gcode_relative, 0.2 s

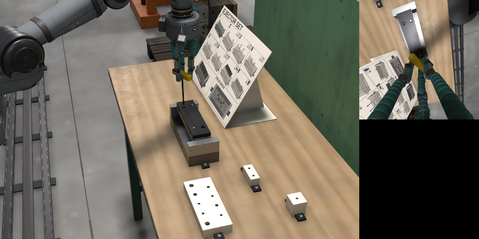R 670 257 214, 0 0 -100, -89 -45 0, 27. Base. Camera 335 -1057 966, 19 80 -56, 97 -25 -2

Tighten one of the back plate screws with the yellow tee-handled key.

G91 G1 X-2.5 Y1.5 Z0.4 A0.0 B0.0 C23.9 S0.2
